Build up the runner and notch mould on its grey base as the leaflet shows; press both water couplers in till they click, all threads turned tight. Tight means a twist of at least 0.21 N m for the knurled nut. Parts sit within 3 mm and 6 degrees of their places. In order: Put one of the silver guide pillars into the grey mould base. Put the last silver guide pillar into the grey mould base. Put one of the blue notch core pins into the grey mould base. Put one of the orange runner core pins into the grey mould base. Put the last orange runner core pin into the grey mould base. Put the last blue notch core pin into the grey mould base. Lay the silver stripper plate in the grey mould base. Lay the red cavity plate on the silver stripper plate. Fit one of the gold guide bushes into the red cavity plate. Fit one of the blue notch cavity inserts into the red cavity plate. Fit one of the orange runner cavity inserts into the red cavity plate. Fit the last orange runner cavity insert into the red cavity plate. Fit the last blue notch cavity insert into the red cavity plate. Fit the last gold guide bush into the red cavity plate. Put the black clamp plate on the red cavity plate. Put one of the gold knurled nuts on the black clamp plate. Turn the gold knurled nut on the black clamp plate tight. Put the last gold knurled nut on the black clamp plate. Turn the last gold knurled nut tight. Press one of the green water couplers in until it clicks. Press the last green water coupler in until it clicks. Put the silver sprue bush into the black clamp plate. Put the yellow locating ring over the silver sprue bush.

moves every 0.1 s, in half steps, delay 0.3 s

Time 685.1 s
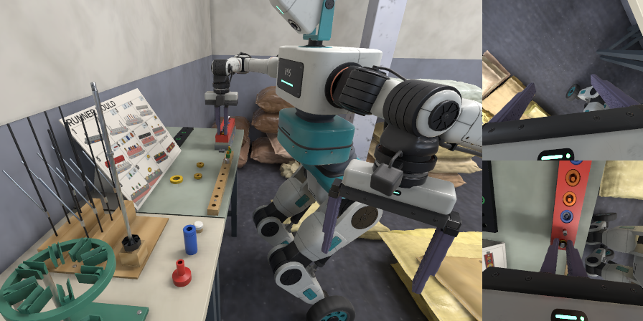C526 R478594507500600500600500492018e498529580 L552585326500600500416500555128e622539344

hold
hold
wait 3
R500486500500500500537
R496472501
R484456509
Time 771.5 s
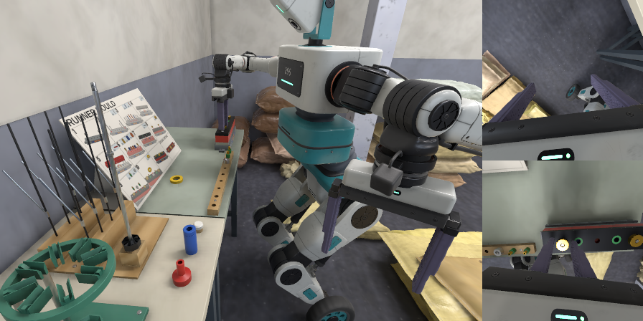C526 R479589514500600500517500599038e505528585 L552585326500600500416500555128e622539344

R500500500500394500500
R500500500500400500500
R500500500500438500500
R500500500500480500500
hold
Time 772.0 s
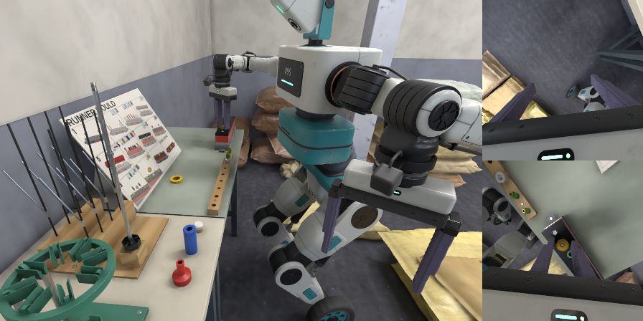C526 R479589514500600499425501566038e505528585 L552585326500600500416500555128e622539344

hold
R500500500500500500462
hold
hold
hold
hold
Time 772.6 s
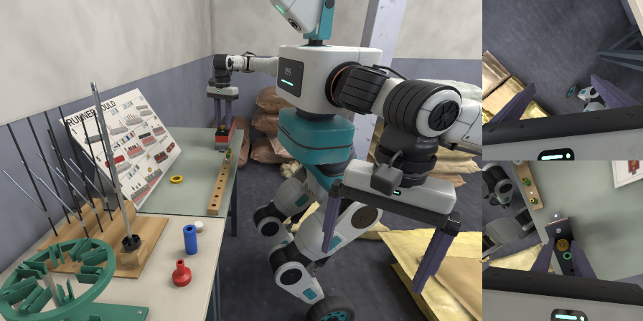C526 R479589514500600499414501551038e505529585 L552585326500600500416500555128e622539344

hold
R500500500500526500500
R500500500500570500500e500492502
R500500500500598500500
R500500500500606500500
R500500500500608500500
